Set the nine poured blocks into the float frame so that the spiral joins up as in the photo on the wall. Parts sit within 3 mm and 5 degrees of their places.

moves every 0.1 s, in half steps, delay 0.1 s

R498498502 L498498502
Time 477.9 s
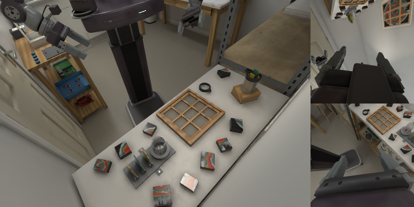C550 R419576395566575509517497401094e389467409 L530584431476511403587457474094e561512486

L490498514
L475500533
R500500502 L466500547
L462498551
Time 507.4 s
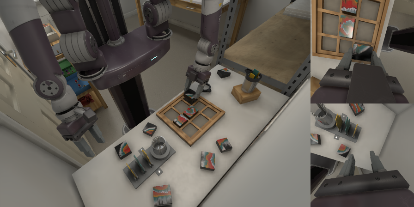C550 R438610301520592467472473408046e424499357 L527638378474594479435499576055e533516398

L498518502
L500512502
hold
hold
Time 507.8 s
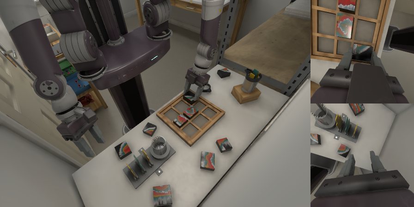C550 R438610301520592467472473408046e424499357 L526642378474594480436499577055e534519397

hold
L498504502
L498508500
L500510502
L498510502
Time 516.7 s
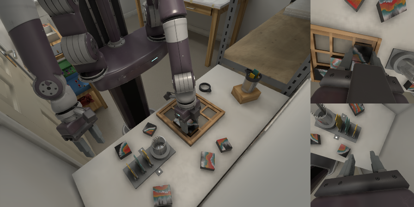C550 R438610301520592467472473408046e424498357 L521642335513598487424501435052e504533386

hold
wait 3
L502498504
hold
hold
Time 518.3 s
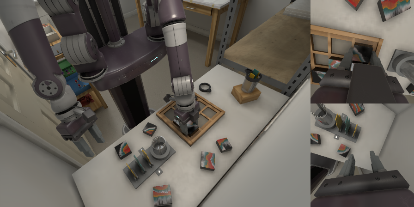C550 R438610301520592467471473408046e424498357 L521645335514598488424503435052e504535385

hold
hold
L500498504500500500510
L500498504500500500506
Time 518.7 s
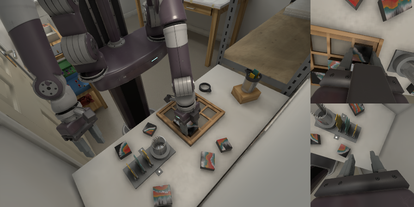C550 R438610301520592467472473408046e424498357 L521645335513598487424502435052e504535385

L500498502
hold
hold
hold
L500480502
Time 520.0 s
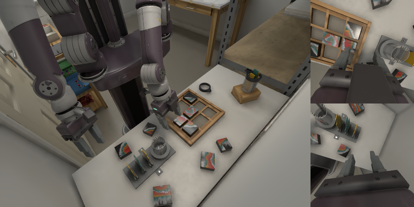C550 R438610301520592467472473408046e424498357 L500631336524596485436503423071e491526393

L392502514490476492500
L404510513490480494500
L420518513492484494500
L448526510496490496500
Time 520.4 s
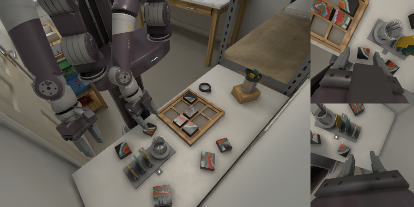C550 R438610301520592467471473408046e424498357 L479632338533593482450501413071e478529395

L474530505498496500500
L490520502
L498508502
hold
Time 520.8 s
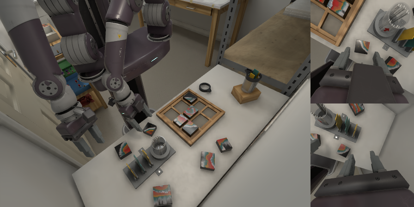C550 R438610301520592467471473408046e424498357 L473637339535592482453500412071e473534394

hold
L508506500
L516516497
L518526495
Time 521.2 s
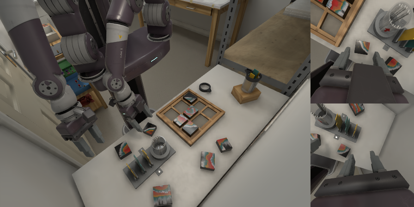C550 R438610301520592467471473408046e424498357 L474638339534592482453500412071e473535393

L514532496
L510532498
L506526500
L502514500498502500500
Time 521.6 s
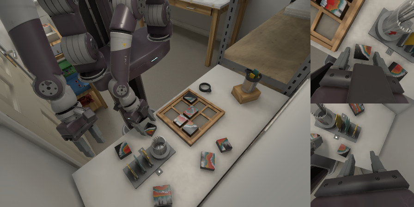C550 R438610301520592467471473408046e424498357 L477645338534592482453501412071e473539391

L502506502
hold
hold
L500498502500500500468
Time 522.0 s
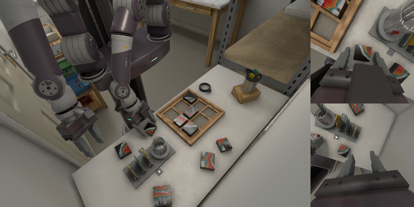C550 R438610301520592467472473408046e424498357 L477646338534592481452500412071e473541390

hold
hold
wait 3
Re500500498 L504474502e508490514
L510448504500504500500
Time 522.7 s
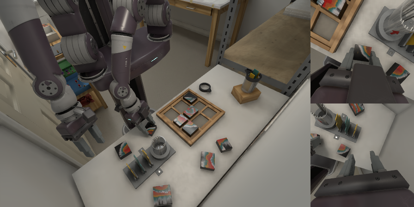C550 R438610301520592467471473408046e424498357 L477646338534592481452500412048e473541390

L536434507498526500500
L566438512496550500500
L591454515496566498500
L601474519496574496500e569448538
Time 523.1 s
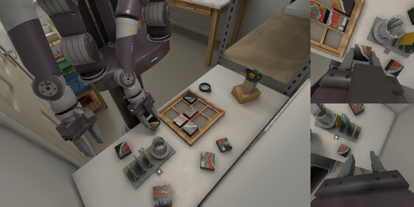C550 R438610301520592467471473408046e424498357 L484635339529592474436498423048e481531399

L601490521498578494500
L595496521500580492500
L595500523500580490500
L595500525502578492500
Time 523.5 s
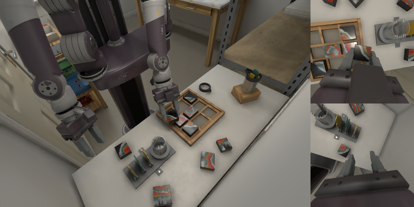C550 R438610301520592467472473408046e424498357 L504632343512591460405499469048e495522405

L595500525504578492500
L595500525504580494500
L597502527504580496500
L597504531504576498500
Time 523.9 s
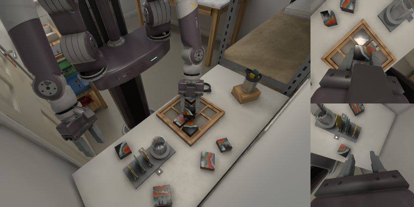C550 R438610301520592467471473408046e424498357 L523631348491591460404503527048e514517399

L593514531504568500500e590528491
L581522529504558502500
L553532520504538502500
L528534509502520500500
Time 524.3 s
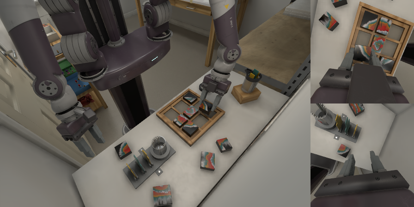C550 R438610301520592467472473408046e424498357 L542634355472592472429500570048e534522396

L510522502
hold
L498498500
L498498502500500500500
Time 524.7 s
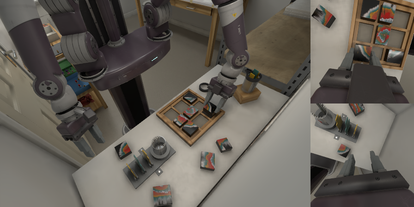C550 R438610301520592467472473408046e424498357 L546639356469592475435499576048e538527395

L498500502
L498506500
L496510500500502500500
L496510502
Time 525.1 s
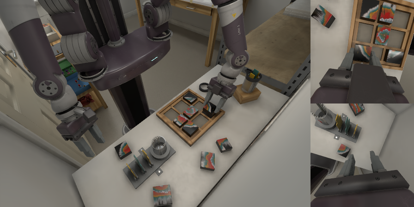C550 R438610301520592467472473408046e424498357 L545640356469592476436499576048e538527395

L496508502500500500500
L498504502
hold
hold
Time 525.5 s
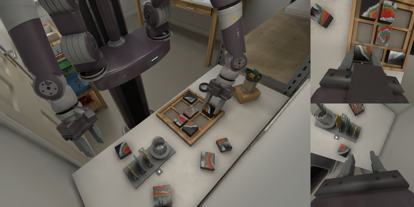C550 R438610301520592467472473408046e424498357 L545642356469592476436498577048e538529394

L500500502
L500500502500498500500
L500504502
L500508502
L500510502
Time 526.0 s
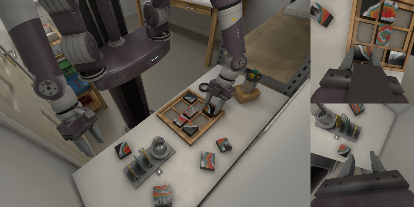C550 R438610301520592467472473408046e424498357 L545642356469592476435498576048e539529394

L500510500
hold
hold
L500500502500500500510
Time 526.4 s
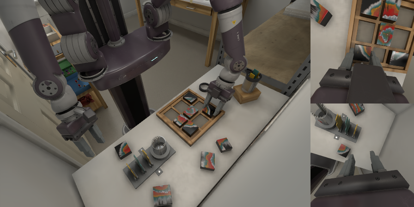C550 R438610301520592467472473408046e424498357 L545644356469592476435498576048e539531393

L500500502500500500506
hold
hold
hold
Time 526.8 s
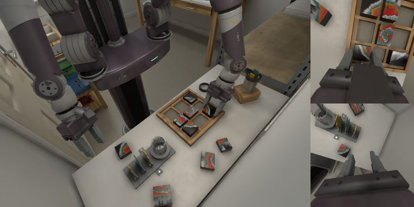C550 R438610301520592467472473408046e424498357 L545644356469592476435498576054e539531393

hold
R511502520506512498529 L498480502
R521510539510524494500 L498460502
R528528549516536491500 L502440506502496496500
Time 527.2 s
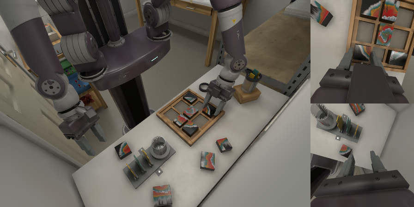C550 R440611303519593468466476409063e424498357 L545642356469592476435498576054e539530394

R528546551520546491500 L507426516504488494500
R524564545524556491500 L517412535506480488500
R517576537524560493500 L526408557507472484540
R511578528522554495500 L535414577507468480500
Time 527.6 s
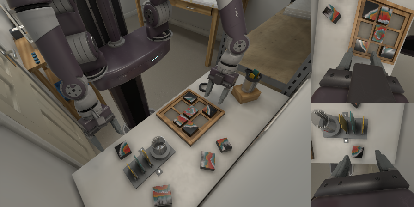C550 R445622313514596476435491425075e429501354 L548626361478594475428501569055e534517400

R507572518518544495500 L541428593507464478500
R502558510510530498500 L546444607505462478500
R500542506504516498500 L548458612503462476500
R500520502 L550474616501462476500
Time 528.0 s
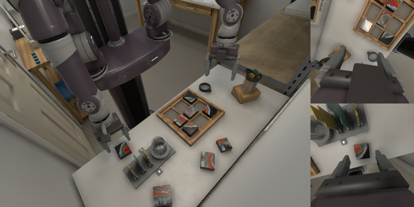C550 R447636316510598484416500446075e434512345 L556612380500597476413512548094e525501416

R498504500 L548486616499464478500
L544494607499470482500
L537498593499476484500e489496538
L528500571500482488500e499496526
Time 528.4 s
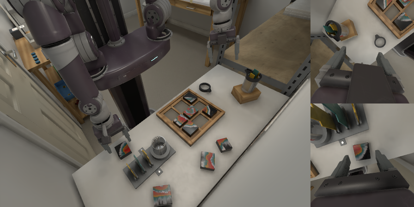C550 R446638316511598484416500446075e433515345 L565609402519595476407526527094e519497429

L518502551502488492500e501498518
L509502528502494496500e502500508
L502502512e502500502
Le502500500
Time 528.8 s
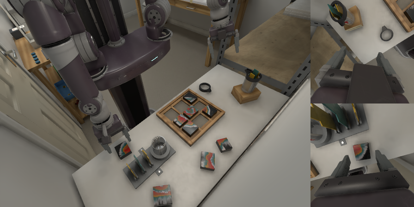C550 R446638316511598484416500446075e433515345 L568609410526594477407530520094e518497433

hold
hold
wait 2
R500500498
hold
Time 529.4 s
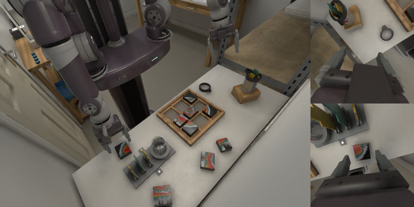C550 R446638316511598484416500446075e433515345 L568610411526594478407530520094e518497433

hold
L498498500
hold
R500510502
R502528504 L500500500
R502540504
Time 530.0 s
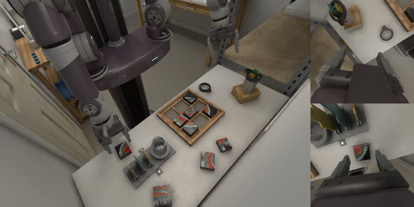C550 R447639316511598484416500446075e434516345 L568610411526594478407530520094e518497433

R502538500
R500526498
R500514500
hold
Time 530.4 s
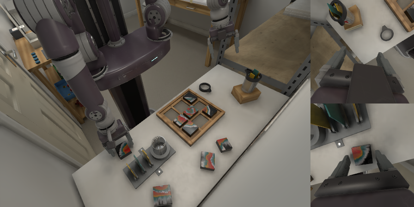C550 R447646316510598484416500446075e434524345 L568610410526594478407530520094e518497433

R500500500
hold
R498500500500500500468
hold
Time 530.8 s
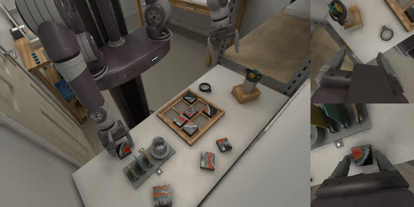C550 R447647316510598484416500446075e434525345 L568610410526594478407530520094e518497433

hold
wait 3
R500476502
R506452506
R525438519500498500500
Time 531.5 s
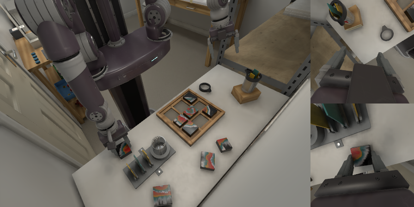C550 R447646316510598484416500446052e434523345 L568610410526594478407530520094e518497433

R547440536500496500500
R570454554500494500500
R586472567502492500500
R594486573502492498500
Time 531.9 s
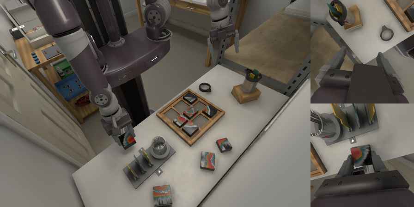C550 R456634322510598483417499445052e439512351 L568610410526594478407530520094e518497433

R597496575502492498500
R597500575504492498500
R597500577504492498500
R595502575502492498500
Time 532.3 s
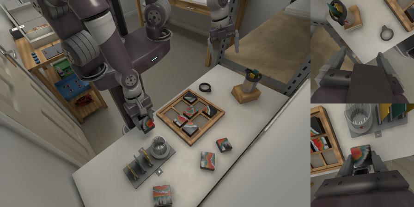C550 R475633337510598484420499440052e451511359 L568610410526594478407530520094e518497433

R590504573502492498500
R578512563
R564522552504496498500
R541530533502496498500
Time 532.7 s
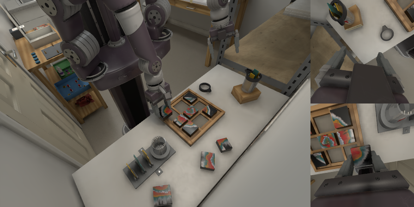C550 R493634351511598485423499436052e465512366 L569610411526594478407530520094e518497433

R521532517
R506520506
hold
hold
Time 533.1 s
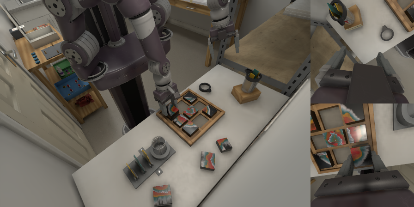C550 R499640356511598486424500435052e470518369 L569610411525594478407530520094e518497433

hold
R500506502502500500500
R500512504504502500500
R500514502
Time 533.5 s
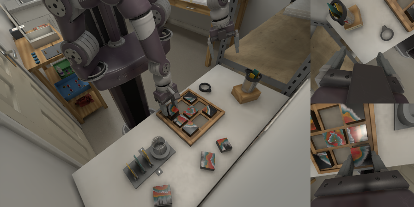C550 R499641356511598487424500435052e470518369 L569610411526594478407530520094e518497433

R500510502
hold
R498500500
hold
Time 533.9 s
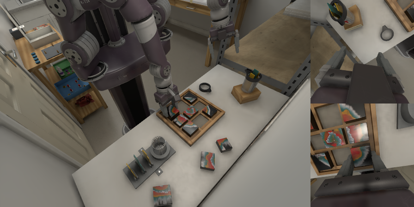C550 R500643356512599488423501436052e471520368 L569610411525594478407530520094e518497433

hold
R498498500500498500500
R498500500
R498504500
R498508500
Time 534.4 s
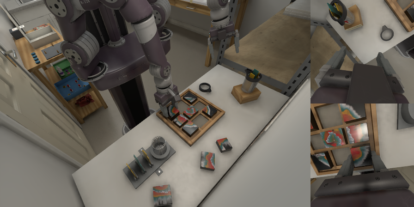C550 R500643356512599488424501435052e471521368 L569610411525594478407530520094e518497433

R498510500
R498510500
R498506500
hold
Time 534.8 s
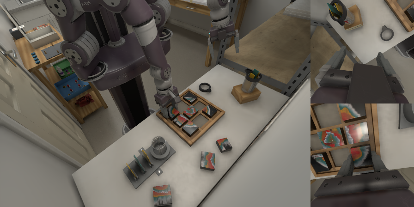C550 R500645356511599487424501435052e472523368 L569610411525594478407530520094e518497433

hold
hold
R498502500502500500510
R498502500500500500506
hold
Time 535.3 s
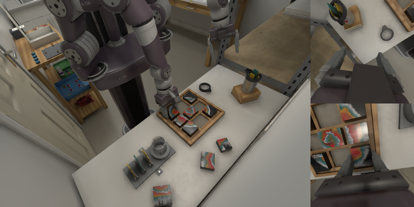C550 R500645356511599487424501435062e472523368 L569610411526594478407530520094e518497433

hold
R498498500502500500500
hold
hold
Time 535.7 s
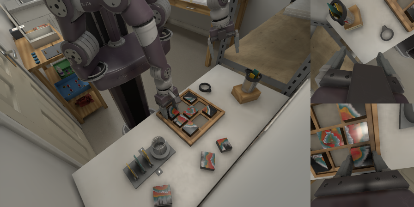C550 R500646356511599488424501435058e472523368 L569610411525594478407530520094e518497433

hold
R498482500
R500462498
R512448490496504500500
R527444477494510498506
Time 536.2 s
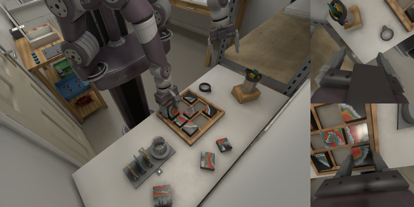C550 R500642356511599488424501435058e472519368 L569610410525594478407530520094e518497433

R553454458492516498500
R574468440488522496500
R588484427484526495500
R592490425482528493500
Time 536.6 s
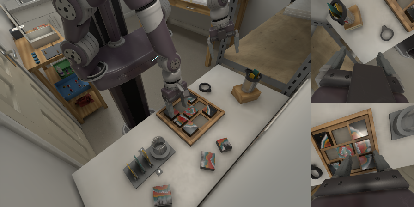C550 R510633348511598481417498444064e476514366 L569610411526594478407530520094e518497433

R592494425480528493500
R594494425480528491500
R594496425482528489500
R590498427482526489500
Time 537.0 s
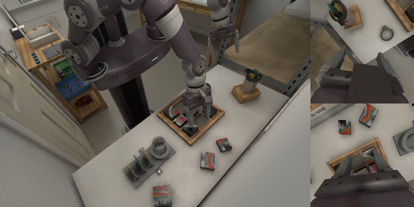C550 R530632333510594467408496462064e484522363 L569610410526594478407530520094e518497433

R576506437484520489500
R562514450488514490500
R541524467492510492500
R521528481
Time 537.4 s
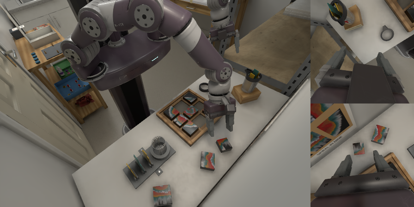C550 R547634320509589456403498476064e492536359 L569610410526594478407530520094e518497433

R506518494
R500506498498500498500
hold
hold
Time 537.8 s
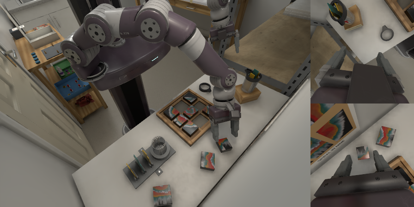C550 R550638318510588454402500479064e494541358 L569610410525594478407530520094e518497433

hold
hold
hold
R496498500
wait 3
R498518494
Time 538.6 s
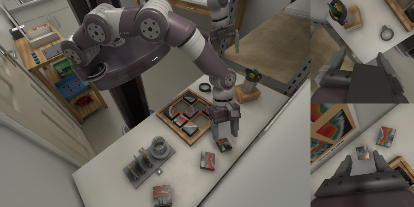C550 R549638317510588454402500479064e494541358 L569610410525594478407530520094e518497433

R500538490
R500544488500498498500
R500534490
R498520494
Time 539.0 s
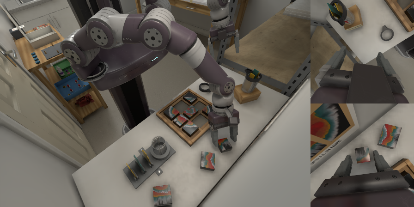C550 R550645315510588454402500478064e495547357 L569610410525594478407530520094e518497433

R498506498
hold
hold
R498498500500500500468
hold
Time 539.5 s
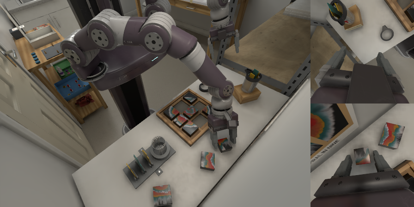C550 R550647315511588454403500478064e495549357 L569610411525594478407530520094e518497433

hold
hold
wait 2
R496472504
R496446510502494500500
